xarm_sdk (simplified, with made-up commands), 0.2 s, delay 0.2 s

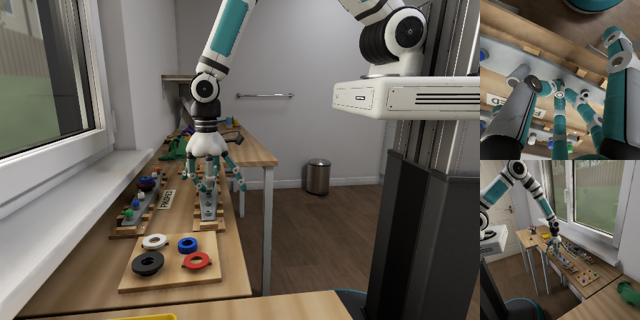R 521 94 58, 0 0 -100, 31 95 0, 9, tips 0 -12 145, 89 -29 145, 7 10 146, -8 10 146, -100 -32 140. Base. Camera 381 732 300, 8 -96 -25, -100 -9 0
arm.set_servo_cartesian([521.4, 94.0, 57.7, -179.8, 0.0, 161.9])
arm.set_gripper_position(48)
arm.move_thumb(0.0, -12.4, 145.5)
arm.move_index(89.4, -29.1, 145.2)
arm.move_middle(7.1, 10.2, 146.0)
arm.move_ring(-7.7, 10.0, 146.4)
arm.move_little(-99.9, -32.0, 140.1)
base.move(0.0, 0.0, 0.0)

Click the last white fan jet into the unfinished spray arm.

arm.set_servo_cartesian([520.4, 94.3, 40.7, -179.9, 0.1, 161.9])
arm.set_gripper_position(102)
arm.move_thumb(0.0, 17.6, 121.5)
arm.move_index(89.2, -29.2, 145.3)
arm.move_middle(-10.6, -12.9, 123.1)
arm.move_ring(10.3, -15.0, 123.4)
arm.move_little(-100.3, -32.1, 140.0)
base.move(-0.1, 0.2, 0.0)
